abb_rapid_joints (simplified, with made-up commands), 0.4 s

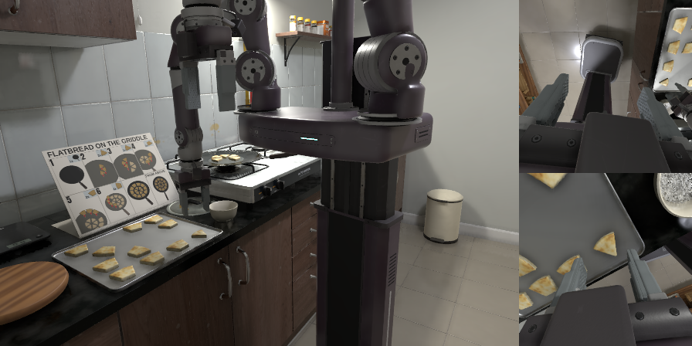R joints 48 5 93 83 32 0 22, 192 -337 92, -1 0 -100, -98 21 1, 56. L joints -32 8 10 109 0 54 32, 350 6 425, 0 0 -100, 0 -100 0, 94. Torso joints 881. Base. Camera 709 532 464, -64 -72 -26, -74 67 -4
T_ROB_R: MoveAbsJ [48.1,5.1,92.6,82.9,32.3,-0.4,21.5], v10, fine, tool0;
T_ROB_R: g_MoveTo 56.2;
T_ROB_L: MoveAbsJ [-32.2,8.0,9.8,108.6,0.0,53.6,32.2], v10, fine, tool0;
T_ROB_L: g_MoveTo 94.0;
Set_torso [880.7];
Set_base [0.0,0.0,0.0];

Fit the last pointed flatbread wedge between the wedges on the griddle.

T_ROB_R: MoveAbsJ [46.0,15.3,92.3,76.8,-0.8,-4.5,58.7], v150, fine, tool0;
T_ROB_L: MoveAbsJ [-32.2,8.5,8.8,109.3,0.0,53.5,32.2], v10, fine, tool0;
Set_base [0.0,0.1,0.0];
